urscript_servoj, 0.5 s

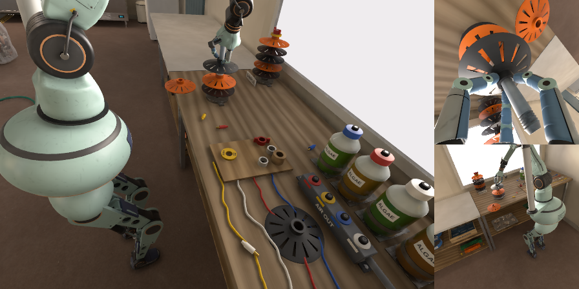R joints -2 24 101 40 45 -101, 516 133 998, 13 46 -88, 23 85 48, 30, tips 0 -24 145, 20 11 145, -20 11 145. Torso joints 283. Base. Camera 6 -614 1324, 44 60 -67, 85 -51 10
servoj([-0.0370, 0.4235, 1.7704, 0.6945, 0.7813, -1.7607])
rq_move(201)
set_thumb([0.000, -0.024, 0.145])
set_index([0.020, 0.011, 0.145])
set_middle([-0.020, 0.011, 0.145])
set_torso([0.283])
set_base([0.000, 0.000, 0.0000])

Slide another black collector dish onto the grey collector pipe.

servoj([-0.0304, 0.4641, 1.7895, 0.7623, 0.7443, -1.8438])
rq_move(213)
set_thumb([0.000, -0.021, 0.145])
set_index([0.017, 0.009, 0.144])
set_middle([-0.017, 0.010, 0.144])
set_base([0.000, 0.000, -0.0001])
